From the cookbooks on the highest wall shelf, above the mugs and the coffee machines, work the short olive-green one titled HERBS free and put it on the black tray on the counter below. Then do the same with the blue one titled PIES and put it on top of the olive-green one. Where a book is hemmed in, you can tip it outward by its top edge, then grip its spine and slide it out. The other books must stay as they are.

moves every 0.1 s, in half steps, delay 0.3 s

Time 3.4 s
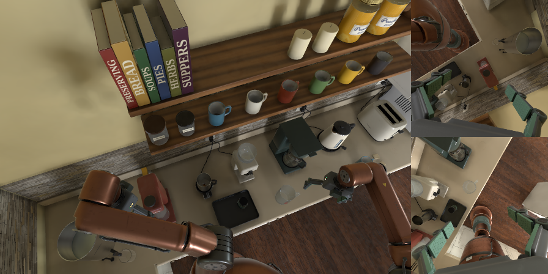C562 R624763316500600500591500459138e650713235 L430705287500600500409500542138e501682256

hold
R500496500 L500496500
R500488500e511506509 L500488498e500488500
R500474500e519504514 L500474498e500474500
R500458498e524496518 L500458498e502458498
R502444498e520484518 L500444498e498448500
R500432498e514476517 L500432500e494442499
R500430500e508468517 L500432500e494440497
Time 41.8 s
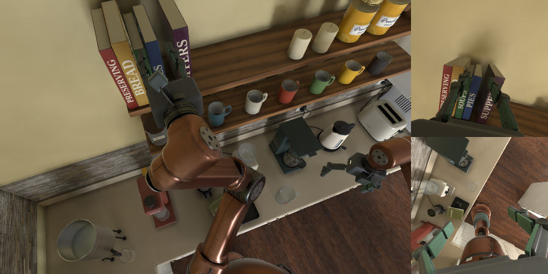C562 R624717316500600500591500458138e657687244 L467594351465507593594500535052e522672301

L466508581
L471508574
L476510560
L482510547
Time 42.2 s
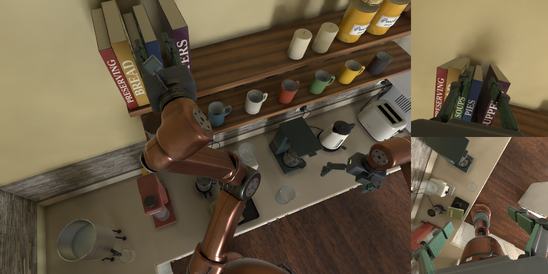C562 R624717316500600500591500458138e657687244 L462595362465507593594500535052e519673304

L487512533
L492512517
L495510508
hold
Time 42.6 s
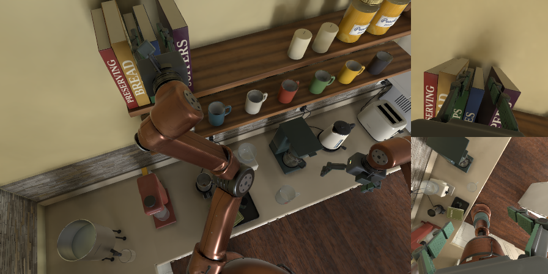C562 R624717316500600500591500458138e657687244 L458596373465507593594501535052e515675307

hold
hold
L500500498500500500460
L500500498500500500460
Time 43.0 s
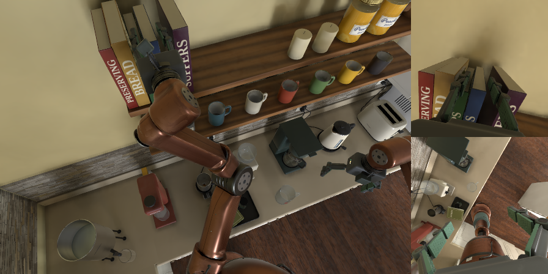C562 R624717316500600500591500458138e657687244 L457598376465507593594500535052e514676308

L500500498500500500460
L500498498500500500460
L500498498500500500460
L500498498500500500466
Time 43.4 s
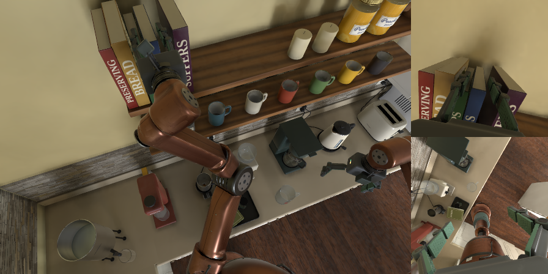C562 R624717316500600500591500458138e657687244 L457598376465507593594500535051e515676308

hold
hold
hold
L500496498
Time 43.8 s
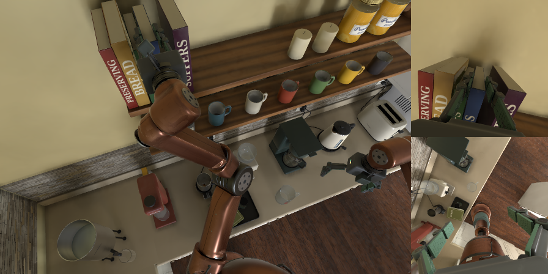C562 R624717316500600500591500458138e657687244 L457598376465507593594501535034e515676308

L500494496
L501488492
L504484482
L511484469
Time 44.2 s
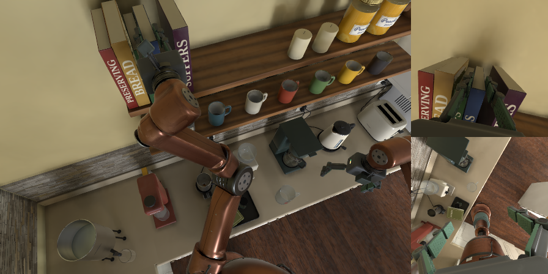C562 R624717316500600500591500458138e657687244 L457598376465507593594501535033e515676308

L517484451
L523488442
L524490438e519502494
L523494442
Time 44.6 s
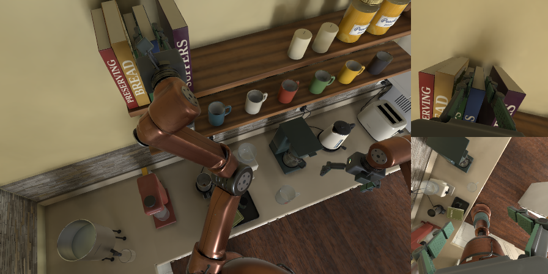C562 R624717317500600500591500458138e657687244 L457598376465508593594501535033e514675307

L519500450
L514506459
L511508467
L511508473
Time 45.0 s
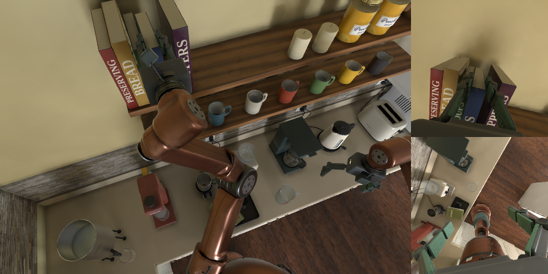C562 R624717316500600500591500458138e657687244 L461596366465508593594501535033e518674306

L508506481
hold
hold
hold
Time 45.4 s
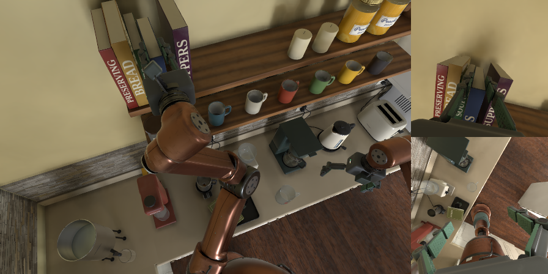C562 R624717316500600500591500458138e657687244 L462598361465507593594501535033e520676306

L500500496
hold
L500496498500500500500
L500496498
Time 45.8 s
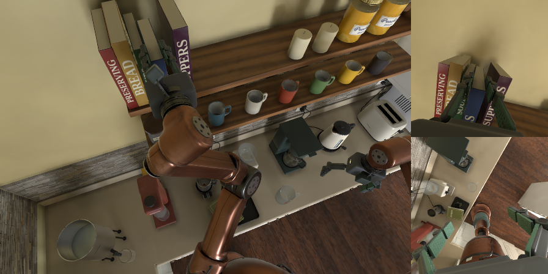C562 R624717316500600500591500459138e657687244 L463598360465506593594501535033e521676306

hold
hold
hold
hold
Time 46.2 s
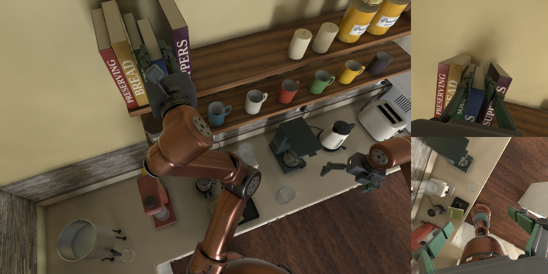C562 R624717316500600500591500458138e657687244 L463598360465507593594501535033e521676306

hold
hold
hold
hold
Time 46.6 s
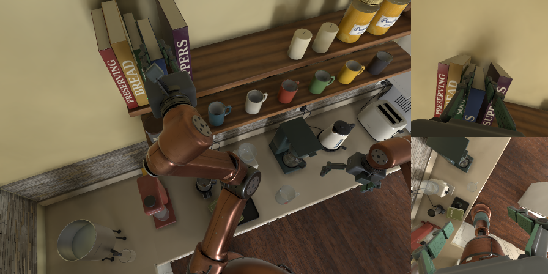C562 R624717316500600500591500458138e657687244 L463598360465507593594501535033e521676305

L500498496500500500528
hold
hold
hold
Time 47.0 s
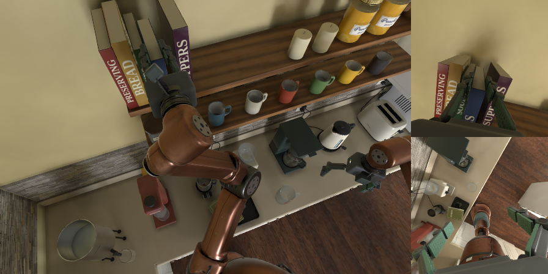C562 R624717316500600500591500458138e657687244 L463598360465507593594501535033e521676305

hold
hold
hold
hold
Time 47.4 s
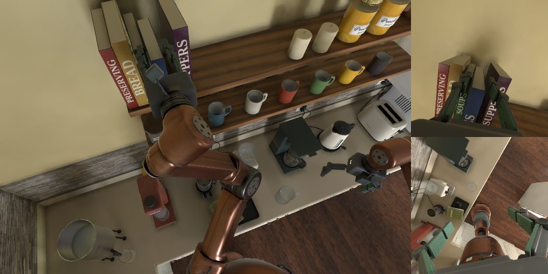C562 R624717316500600500591500458138e657687244 L463598359465507593594501535053e521676305

L500508498504500500500
L500526500512500503500
L500548504521500508500
L499572510531500513500
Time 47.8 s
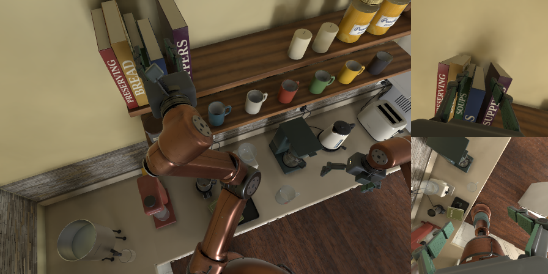C562 R624717316500600500591500458138e657687244 L463598360465507593594501535062e521676305

L497584512537500515500
L495590510541500516500
L493588505539500514500
L494580503533500511500
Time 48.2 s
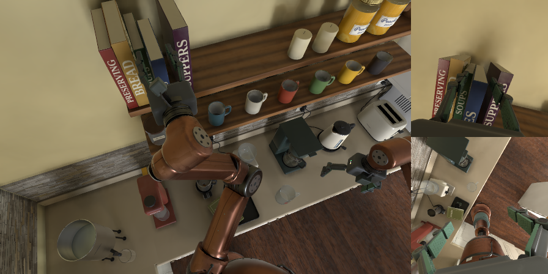C562 R624717316500600500591500458138e657687244 L463604360465497594594500535061e524686310

L494568503523500508500
L496550504
L498534504
L500516502502500500500
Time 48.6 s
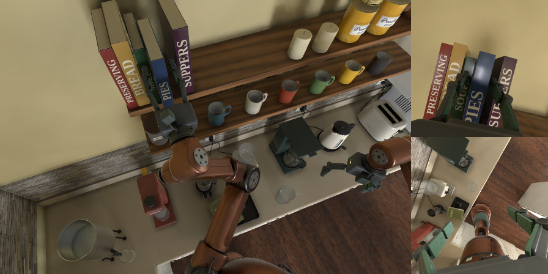C562 R624717316500600500591500458138e657687244 L462618362467475591594500535062e528710319

hold
hold
L498500498500500500460
L498500500500500500460
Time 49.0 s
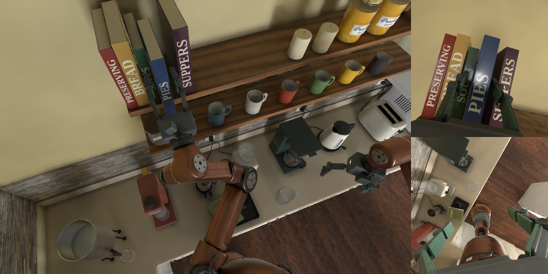C562 R624717316500600500591500458138e657687244 L462625363467469589594501535061e528720321

L498500500500500500460
L500500498500500500460
L500500498500500500460
L500498498500500500463
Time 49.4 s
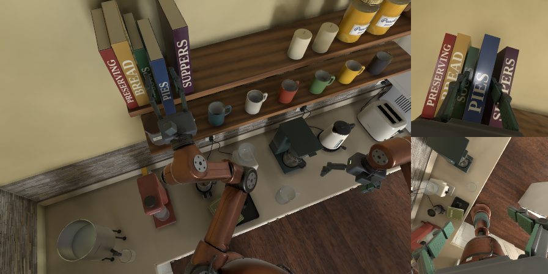C562 R624717316500600500591500458138e657687244 L462625362467469589594500535057e528721321

hold
hold
hold
L500496496
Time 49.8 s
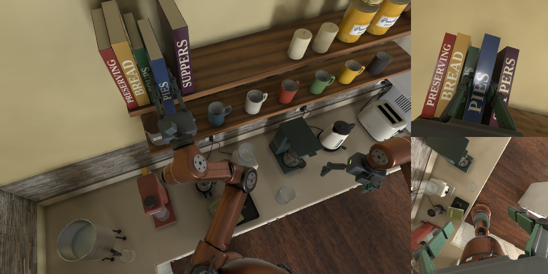C562 R624717316500600500591500458138e657687244 L462625363467469589594500535034e528721321

L500494496
L501490494
L503484490
L506480480
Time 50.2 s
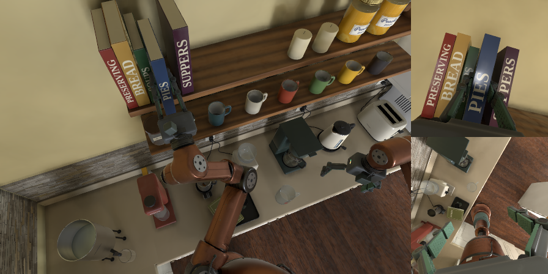C562 R624717316500600500591500458138e657687244 L462625363467469589594500535033e528721321

L513476465
L521472446
L527468428
L532470417506500503500
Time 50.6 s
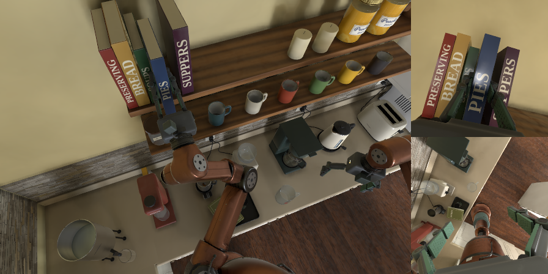C562 R624717317500600500591500458138e657687244 L462624363467470590594500535033e528718320

L535472407
L537474401
L538474397
L540474395
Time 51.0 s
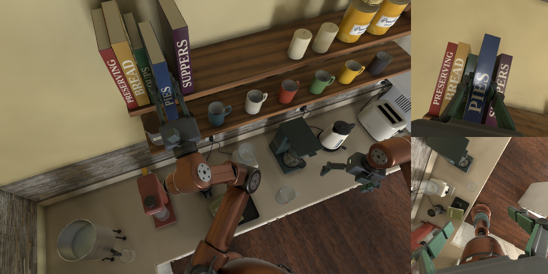C562 R624717317500600500591500458138e657687244 L465621355467471590594500535033e530714318

L537476401
L532480415
L524484438
hold
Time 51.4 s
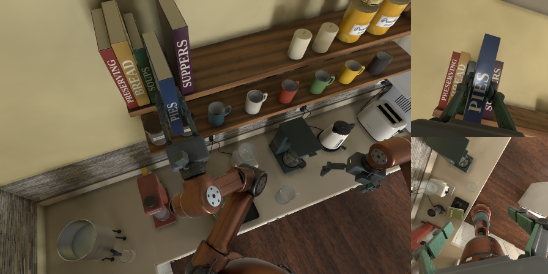C562 R624717317500600500591500458138e657687244 L471617338467470589594501535033e535707314

L503492486
hold
hold
hold
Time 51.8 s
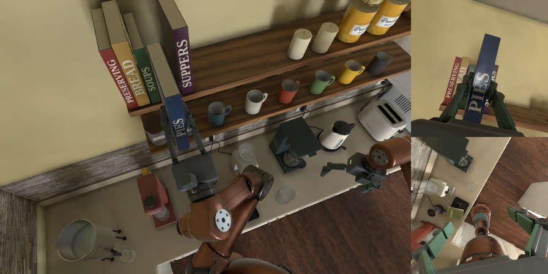C562 R624717316500600500591500458138e657687244 L476615326467470589594501535033e538702311

hold
hold
L503496494
L503496494
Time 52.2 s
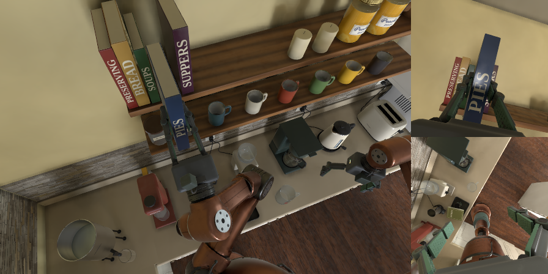C562 R624717317500600500591500458138e657687244 L475615326467470589594501535033e538701310

L503496494506500501500
hold
hold
hold
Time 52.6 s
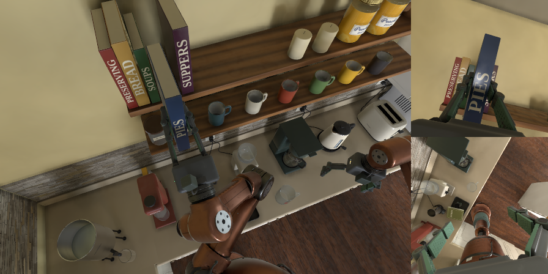C562 R624717316500600500591500458138e657687244 L476615326467470589594501535033e538701310

hold
L508500501502500500500
L520504504500500496500
L541516510499502492500
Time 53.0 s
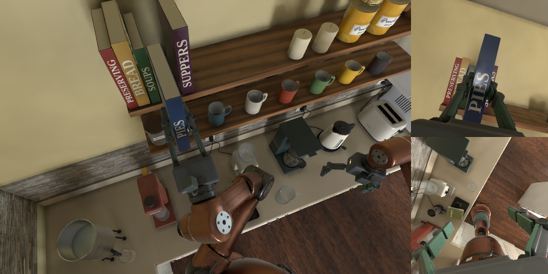C562 R624717316500600500591500458138e657687244 L476615326467469589594500535033e538702310

L565526516497504486500
L590540524498504482500
L608552530496504476500
L615564533496502474500
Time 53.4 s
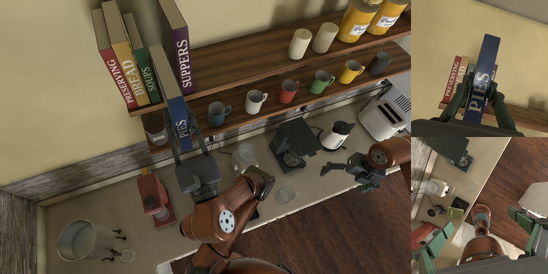C562 R624717316500600500591500458138e657687244 L477616326466470589594499535033e540703310

L617572533499500472500
L612576530501498472500
L604578526505496472500e543612466
L600584523509494473500e533618467
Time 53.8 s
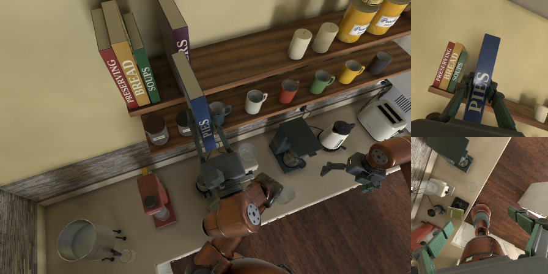C562 R624717316500600500591500458138e657687244 L490623330465477591594489534033e550714306

L598590523514492475500e521630468
L596596523518492476500e509642471
L594598521522492478500e481642490
L591604520526494480500e465644493
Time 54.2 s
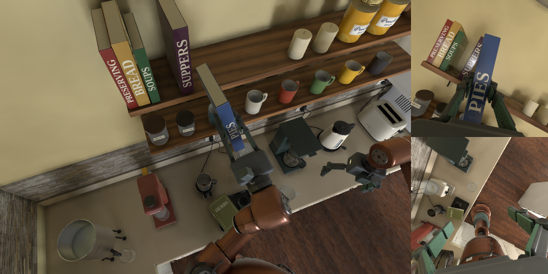C562 R624717316500600500591500458138e657687244 L510637336459484590589473536033e558731300

L587608518530494485500e453646492
L583612520533498487500e450650479
L581614517535502491500e442648471
L579614517535508493500e435642468
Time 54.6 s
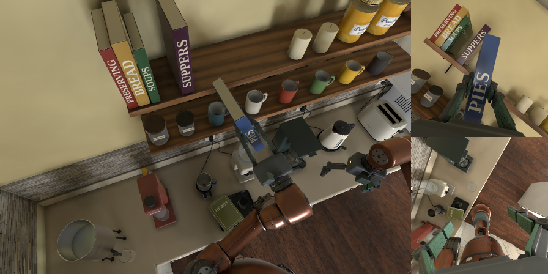C562 R624717316500600500591500459138e657687244 L524651339453482586583459537033e557754297

L575614515534512497500e425632467
L573616513532516499500e419622466
L569618512530520501500e411614468
L567620510526524502500e407606465
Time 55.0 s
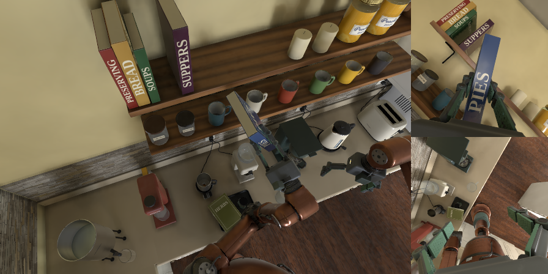C562 R624717317500600500591500458138e657687244 L539671343450470581579447529033e549778293

L563622510524528502500e412602452
L560624507520530504500e411594446
L556628505516534503500e406586447
L552630503512534503500e400576453
